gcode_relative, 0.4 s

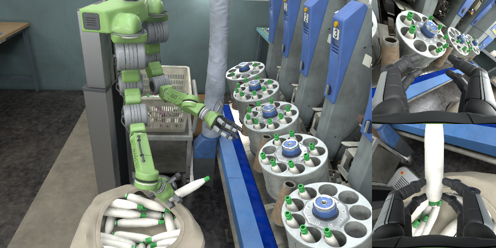R 297 -397 672, 27 55 -79, 64 -72 -28, 29, tips 19 -22 146, 18 23 146, -18 21 146, -18 -21 146. L 528 -193 884, 85 -46 -24, -35 -85 40, 54, tips 19 35 146, 18 -35 147, -18 -35 147, -18 35 146. Base. Camera 464 -1323 1566, -12 86 -50, 99 15 3

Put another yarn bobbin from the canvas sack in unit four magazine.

T1 G91 G1 X57.2 Y28.9 Z11.0 A8.6 B-11.4 C7.1 S14.0
T2 G91 G1 X-36.3 Y-4.5 Z-19.4 A-4.2 B5.4 C-2.9 S53.9
